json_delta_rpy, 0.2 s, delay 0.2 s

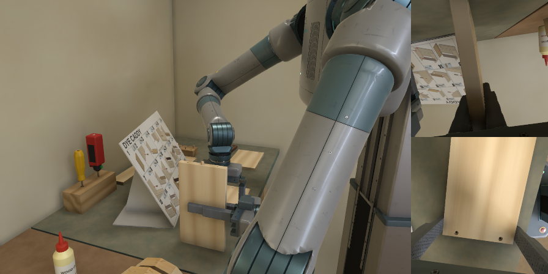R 343 -88 14, 0 0 -100, -97 25 0, 128. L 404 62 119, 96 -27 0, 27 96 0, 15. Base. Camera 318 790 538, 7 -95 -30, -100 -8 0

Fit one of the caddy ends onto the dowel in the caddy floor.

{"right": {"position": {"x": 0.0, "y": -0.6, "z": 19.3}, "grip": 0.92}, "left": {"grip": 0.00}}
